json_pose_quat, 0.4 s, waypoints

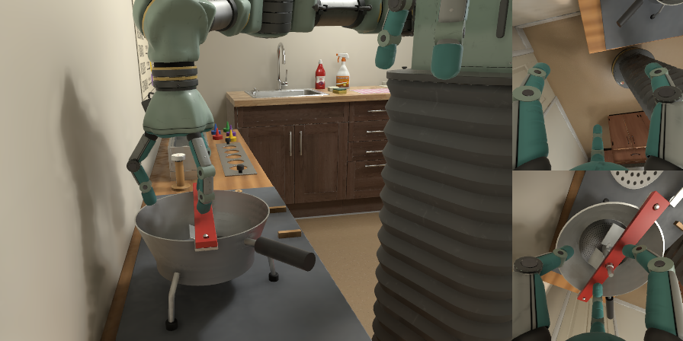R 646 -51 166, 0 0 -100, -94 34 0, 82, tips 0 -48 146, 43 25 149, -42 24 148. L 506 266 353, 0 0 -100, 0 -100 0, 142, tips 0 82 147, 71 -41 147, -71 -41 147. Base. Camera 823 493 362, -46 -84 -28, -87 48 -3
{"right": {"position": [0.646, -0.051, 0.166], "rotation": [0.000, -0.573, 0.820, 0.002], "gripper": 0.082, "thumb": [0.000, -0.048, 0.146], "index": [0.043, 0.025, 0.149], "middle": [-0.042, 0.024, 0.148]}, "left": {"position": [0.506, 0.266, 0.353], "rotation": [0.001, 1.000, 0.000, -0.001], "gripper": 0.142, "thumb": [0.000, 0.082, 0.147], "index": [0.071, -0.041, 0.147], "middle": [-0.071, -0.041, 0.147]}, "base": [0.000, 0.000, 0.000]}

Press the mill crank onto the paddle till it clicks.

{"right": {"position": [0.646, -0.051, 0.168], "rotation": [0.002, -0.573, 0.820, 0.001], "gripper": 0.081, "index": [0.042, 0.024, 0.147], "middle": [-0.042, 0.024, 0.147]}, "left": {"position": [0.505, 0.266, 0.353], "rotation": [-0.001, 1.000, 0.000, 0.000]}}
